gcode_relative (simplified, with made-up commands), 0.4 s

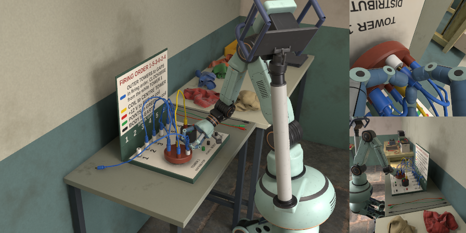R 360 78 105, 40 72 -57, 25 51 82, 13, tips 0 -8 126, 14 7 133, -14 14 132. Base. Camera -289 1432 1048, 41 -78 -47, -88 -47 0

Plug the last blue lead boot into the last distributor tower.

G91 G1 X-2.5 Y-2.1 Z-6.3 A0.9 B-0.5 C0.0 S0.0
M100 (thumb) 0.0 2.5 -1.3
M100 (index) -2.8 -1.9 -3.1
M100 (middle) 3.0 -2.0 -2.7
